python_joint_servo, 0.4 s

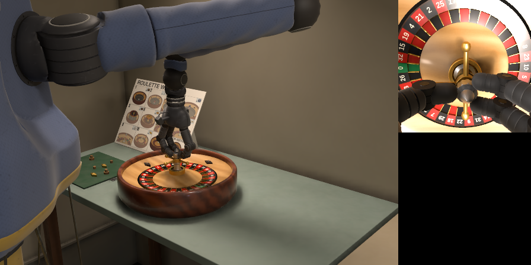R joints 102 55 -117 126 -71 -5 103, 593 -306 129, 3 2 -100, 57 82 3, 14, tips 0 -19 158, 15 17 160, -15 17 160. Torso joints 763. Base. Camera -903 -731 716, 93 22 -31, 22 -98 -3
arm.servo_j([1.789, 0.968, -2.039, 2.204, -1.237, -0.089, 1.801])
arm.gripper.move(0.014)
arm.move_thumb(0.000, -0.019, 0.158)
arm.move_index(0.015, 0.017, 0.160)
arm.move_middle(-0.015, 0.017, 0.160)
torso.move(0.763)
base.move(0.000, 0.000, 0.000)

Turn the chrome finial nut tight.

arm.servo_j([1.768, 0.967, -2.016, 2.210, -1.259, -0.110, 2.361])
arm.gripper.move(0.000)
arm.move_thumb(0.000, 0.003, 0.144)
arm.move_index(0.015, -0.003, 0.149)
arm.move_middle(-0.015, -0.003, 0.149)
torso.move(0.765)
